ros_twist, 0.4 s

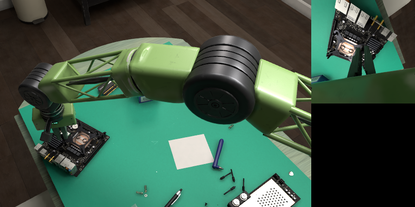R 1133 225 51, 0 0 -100, 72 69 0, 9. Base. Camera 627 535 884, 31 -54 -78, -85 -52 2

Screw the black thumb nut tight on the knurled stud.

twist: {linear: {x: 0.001, y: 0.001, z: -0.001}, angular: {x: 0.00, y: 0.00, z: -0.74}}
gripper: {position: 0.006}
cmd_vel: {linear: {x: 0.000, y: 0.000}, angular: {z: 0.000}}
